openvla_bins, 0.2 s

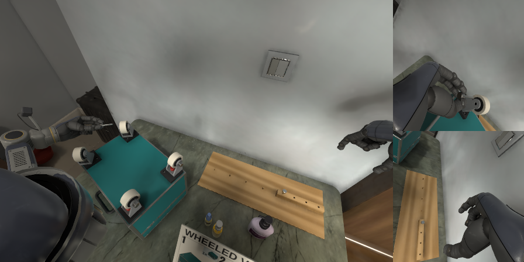R 426 68 452, 0 67 74, -58 -60 55, 48, tips 15 4 124, 15 90 125, 6 44 74, -10 40 66, -21 39 59. L -380 -23 679, 98 5 18, 13 53 -84, 6, tips 15 -34 124, 24 -55 125, 5 -56 125, -10 -43 56, -22 -42 51. Base. Camera 740, 0 -68 -74

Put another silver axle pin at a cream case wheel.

128 128 128 128 128 128 128 128 128 128 128 128 128 128 128 128 128 128 128 128 128 128 133 137 129 128 130 128 0 128 128 128 128 128 128 128 128 128 128 128 128 128 128 128 128 128 128
